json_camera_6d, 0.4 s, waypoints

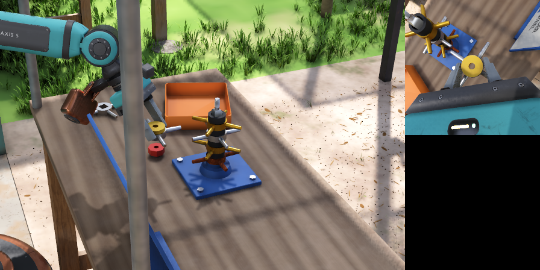R -108 -13 1545, 51 82 26, -38 48 -79, 48. Camera 951, 1 -85 -52
{"arm": {"position": [-0.108, -0.013, 1.545], "rotation": [0.773, -0.301, -0.558, -0.383, 0.480, -0.790], "gripper": 0.048}}

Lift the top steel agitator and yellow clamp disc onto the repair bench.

{"arm": {"position": [-0.125, 0.080, 1.596], "rotation": [0.775, -0.298, -0.558, -0.384, 0.479, -0.789], "gripper": 0.035}}
